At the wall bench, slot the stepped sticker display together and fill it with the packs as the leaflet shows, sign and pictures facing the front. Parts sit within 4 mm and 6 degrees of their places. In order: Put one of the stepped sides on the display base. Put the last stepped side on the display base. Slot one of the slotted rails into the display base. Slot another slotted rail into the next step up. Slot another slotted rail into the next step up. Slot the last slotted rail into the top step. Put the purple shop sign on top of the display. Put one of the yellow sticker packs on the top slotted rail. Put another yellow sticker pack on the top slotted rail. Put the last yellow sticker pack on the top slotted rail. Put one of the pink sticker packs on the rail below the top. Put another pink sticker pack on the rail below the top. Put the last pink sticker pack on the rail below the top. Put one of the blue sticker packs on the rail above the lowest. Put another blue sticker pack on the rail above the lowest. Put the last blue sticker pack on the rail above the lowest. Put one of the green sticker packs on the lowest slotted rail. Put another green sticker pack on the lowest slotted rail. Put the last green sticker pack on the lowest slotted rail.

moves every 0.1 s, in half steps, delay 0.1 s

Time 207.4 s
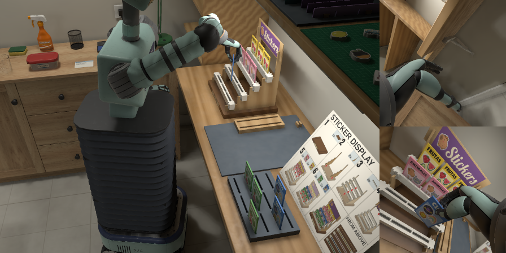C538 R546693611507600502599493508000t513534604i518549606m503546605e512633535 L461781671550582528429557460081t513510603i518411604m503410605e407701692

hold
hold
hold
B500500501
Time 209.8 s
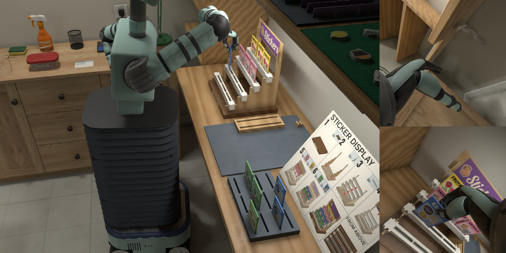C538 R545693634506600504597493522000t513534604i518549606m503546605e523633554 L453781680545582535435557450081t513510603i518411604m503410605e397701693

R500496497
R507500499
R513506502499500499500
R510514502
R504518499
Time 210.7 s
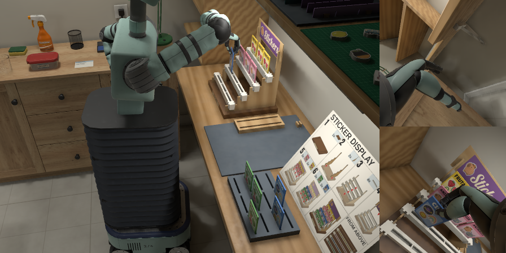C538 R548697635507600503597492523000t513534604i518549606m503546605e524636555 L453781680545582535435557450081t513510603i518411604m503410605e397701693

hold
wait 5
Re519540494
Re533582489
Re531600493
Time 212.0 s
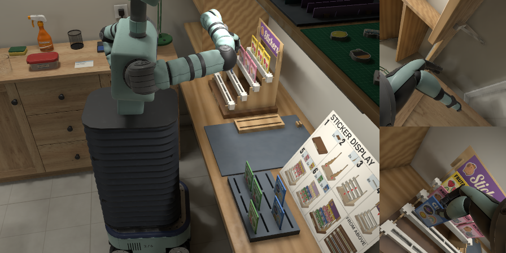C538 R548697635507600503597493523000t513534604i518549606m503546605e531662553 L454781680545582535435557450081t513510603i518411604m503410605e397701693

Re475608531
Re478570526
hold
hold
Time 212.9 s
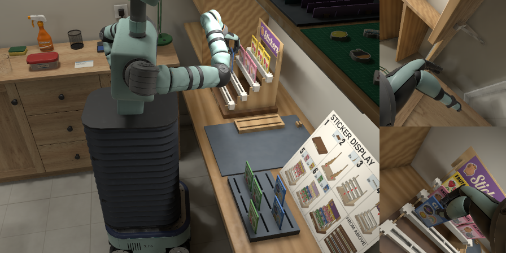C538 R548698635508600503596491525000t513534604i518549606m503546605e528682557 L453781680546582535435557450081t513510603i518411604m503410605e397701693

R497500497500490497500e505498490
R499500496500490497500
R497500497501492499500
R496500498500492500500
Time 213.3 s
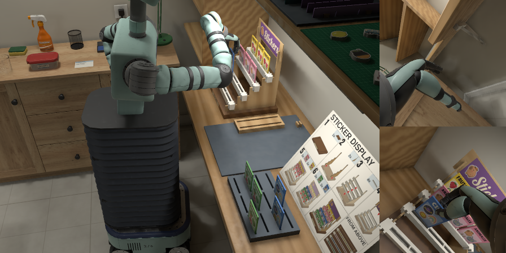C538 R548698635509599504594490532000t513534604i518549606m503546605e528682555 L453781680545582535435557450081t513510603i518411604m503410605e397701693

R497500497e503496494
R497504497e505490493
R499510499e503492494
R499518499e503498494
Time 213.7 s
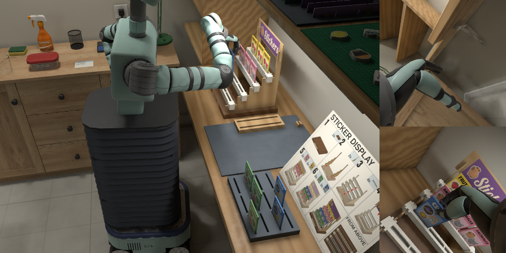C538 R548700635509599504593490535000t513534604i518549606m503546605e529681553 L453781680545582535435557450081t513510603i518411604m503410605e397701693

R497522497e500506494
R497520497
R499510499
hold
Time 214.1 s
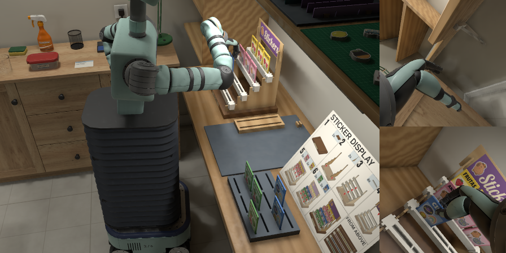C538 R548705635509599504593490535000t513534604i518549606m503546605e529683552 L453781680545582535435557450081t513510603i518411604m503410605e397701693

R497498497
hold
hold
Rt499500500m500497499
R499498499i500499500m500499500
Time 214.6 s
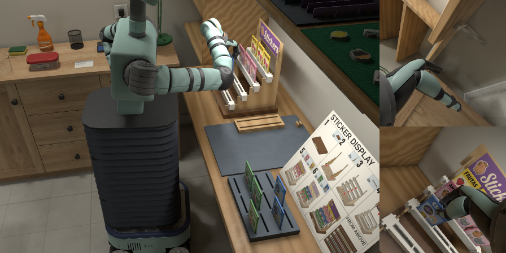C538 R548705635509599504593490535000t513534604i518549606m503546605e529683552 L453781680545582535435557450081t513510603i518411604m503410605e397701693

Rt500499500i500501500m500501500
Ri500502500m500502500
R500498497t500499500i500503500m500503500
Rt500498500i500503500m500503500
Rt500496500i500503500m500504500
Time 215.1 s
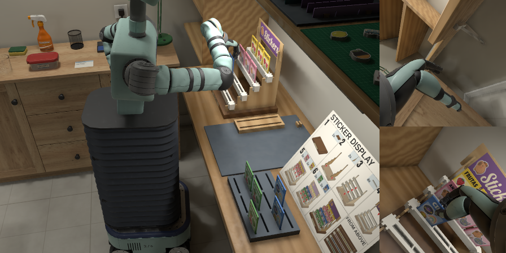C538 R548705635509599504593490535005t513532605i518551606m503548606e529683552 L453781680545582535435557450081t513510603i518411604m503410605e397701693

Rt500496500i500501500
Ri500499500
Rt500498500
hold
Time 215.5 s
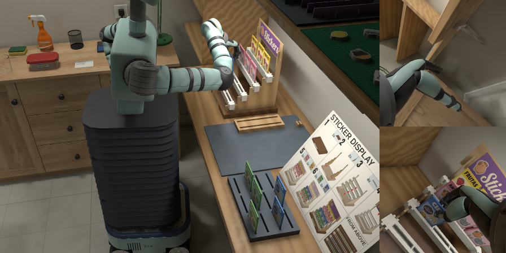C538 R548705635509599504593490535011t512529605i518552606m503551606e529683552 L453781680545582535435557450081t513510603i518411604m503410605e397701693

hold
hold
hold
R497494497
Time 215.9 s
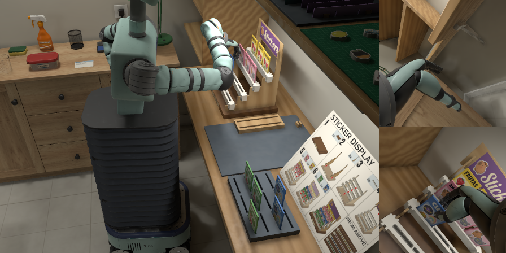C538 R548705635509599504593490535011t512528605i518551606m503552606e529683552 L453781680545582535435557450081t513510603i518411604m503410605e397701693

R497484497
R497470497
R499454493
R501446480
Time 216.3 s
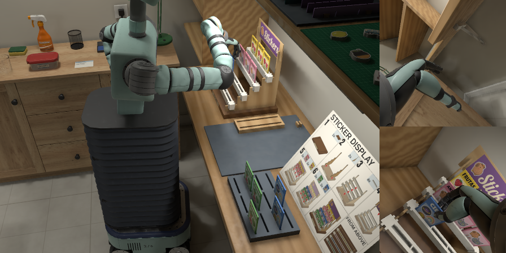C538 R548701634509599504593490535011t512528605i518551606m503552606e530680552 L453781680545582535435557450081t513510603i518411604m503410605e397701693

R508450449e520454454
R512460418e526458422
R515474397
R516484390
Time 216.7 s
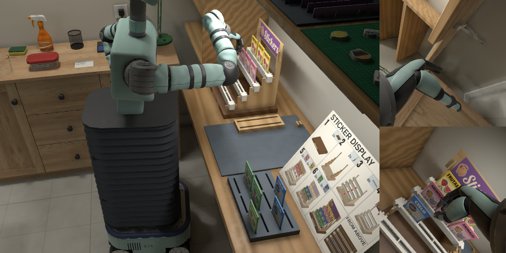C538 R550691622510599505593489535011t512528605i518551606m503552606e534673537 L453781680546582535435557450081t513510603i518411604m503410605e397701693

R518488389499502501500
R516490390499504501500e496508401
R515492389e489514402
R515494386499504501500e480514399
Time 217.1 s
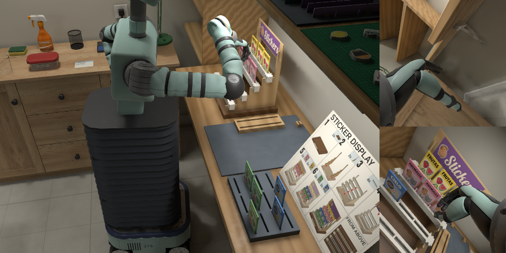C538 R554689601509599505594489534011t512528605i518551606m503552606e535674521 L453781680545582535435557450081t513510603i518411604m503410605e397701693

R515498386499504501500e473512400
R514498387499504501500e465514402
R511500387497504503500e459516408
R511500387497504500500e450518410
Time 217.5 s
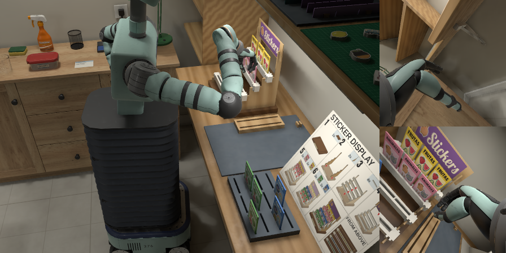C538 R558689573509599505595490531011t512528605i518551606m503552606e526679493 L453781680546582535435557450081t513510603i518411604m503410605e397701693

R509504389499504501500e443520414
R511504387499504501500e437518419
R509506389499504501500e433518426
R509508389499504501500e428516430
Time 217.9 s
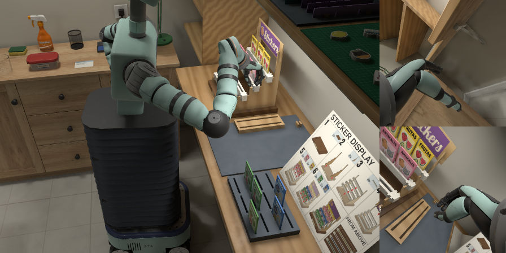C538 R561690549509600504595491529011t512528605i518551606m503552606e513684475 L453781680546582535435557450081t513510603i518411604m503410605e397701693

R508508390497504500500e428516442
R506510391497504500500e429518449
R506512391499506501500e430516456
R506514391e432518464
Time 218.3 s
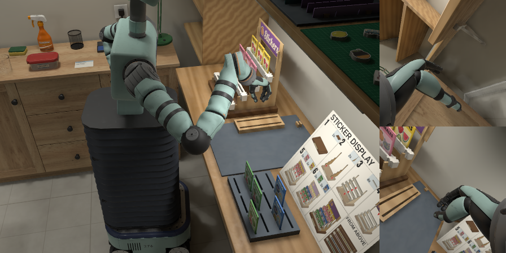C538 R562692528508600504596491527011t512528605i518551606m503552606e500687466 L453781680546582535435557450081t513510603i518411604m503410605e397701693

R506514391497504500500e436518472
R506516391497504500500e444520481
R505516390499504501500e451522485
R503518391499506501500e459522491
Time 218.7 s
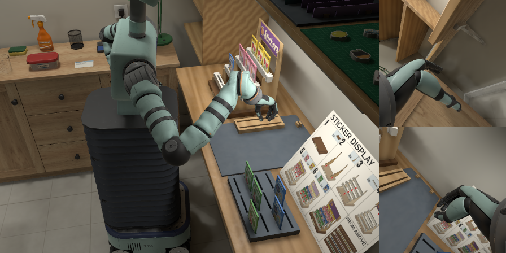C538 R564696500508600503597491524011t512528605i518551606m503552606e484692458 L453781680546582535435557450081t513510603i518411604m503410605e397701693

R505522393e466522496
R503522394497504500500e475520499
R502524393499504501500e482520501
R503524394499506501500e487514501
